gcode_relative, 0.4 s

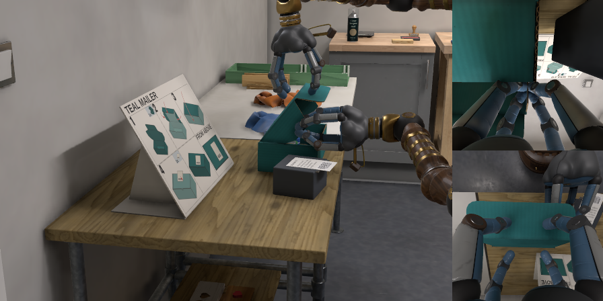R 756 -186 224, -15 1 -99, 70 71 -10, 95, tips 0 -58 179, 54 0 177, 0 57 179, -57 0 179. L 737 -80 134, 100 -1 -5, -3 71 -70, 2, tips 0 11 178, 12 1 178, 2 -10 177, -10 1 177. Base. Camera 556 1637 600, 21 -93 -29, -98 -22 -2

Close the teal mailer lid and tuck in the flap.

T1 G91 G1 X0.9 Y-0.6 Z-8.0 A0.0 B0.0 C0.0 S94.1
T1 M100 (thumb) 0.0 1.5 0.1
T1 M100 (index) 2.3 0.5 1.6
T2 G91 G1 X0.0 Y0.0 Z0.0 A0.0 B0.0 C0.0 S0.0
T2 M100 (middle) -1.0 -0.9 0.0
